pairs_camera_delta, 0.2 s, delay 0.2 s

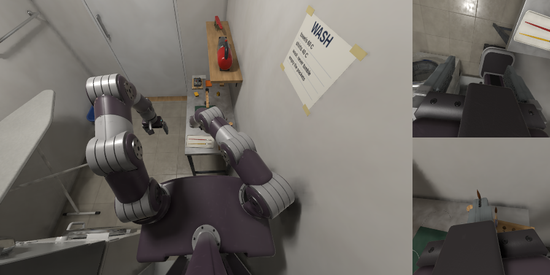R 123 -107 919, 85 -7 52, 34 82 -45, 3. L -289 -34 829, 0 50 87, 100 -3 2, 94. Camera 953, 0 -50 -87

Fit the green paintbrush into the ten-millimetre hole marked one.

R: position x=+0 y=+5 z=+9 rotation rx=+0.0 ry=-0.1 rz=+0.0 grip=-3 | L: position x=+0 y=+0 z=+0 rotation rx=+0.1 ry=+0.0 rz=+0.0
